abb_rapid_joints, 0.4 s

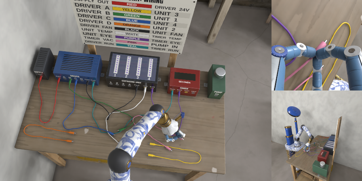R joints -17 27 -40 99 -21 63 162, 453 -238 45, -21 -54 -82, -95 -7 29, 2, tips 0 -10 132, 6 3 129, -9 6 132. Torso joints 367. Base. Camera 46 -51 1478, 41 4 -91, 12 -99 0
MoveAbsJ [-17.4,26.9,-39.9,98.7,-20.6,62.8,161.5], vmax, fine, tool0;
g_MoveTo 2.5;
Set_thumb [0.0,-10.3,131.8];
Set_index [5.6,3.3,129.2];
Set_middle [-8.9,6.3,132.0];
Set_torso [367.3];
Set_base [0.0,0.0,0.0];

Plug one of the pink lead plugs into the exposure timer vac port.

MoveAbsJ [-12.7,22.9,-36.9,96.8,-17.5,61.5,149.1], vmax, fine, tool0;
g_MoveTo 0.0;
Set_thumb [0.0,-5.3,129.3];
Set_index [2.6,1.3,127.7];
Set_middle [-2.9,1.3,127.5];
Set_base [0.1,0.0,0.0];
